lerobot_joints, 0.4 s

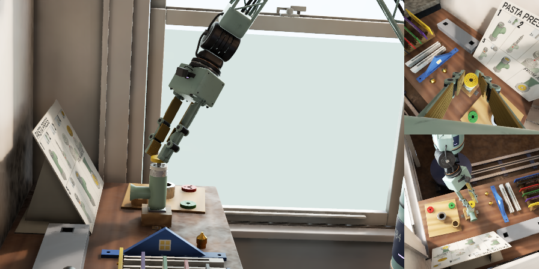R joints 15 31 119 -105 -25 -117, 809 -62 204, 45 30 -84, 56 -83 0, 45. Torso joints 167. Camera 887 1665 674, -10 -97 -24, -99 9 7
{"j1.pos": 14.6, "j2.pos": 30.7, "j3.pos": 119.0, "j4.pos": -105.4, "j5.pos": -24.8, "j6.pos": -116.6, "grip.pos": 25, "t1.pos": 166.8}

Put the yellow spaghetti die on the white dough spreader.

{"j1.pos": 14.7, "j2.pos": 31.5, "j3.pos": 119.4, "j4.pos": -102.8, "j5.pos": -24.6, "j6.pos": -119.4, "grip.pos": 20, "t1.pos": 166.7}
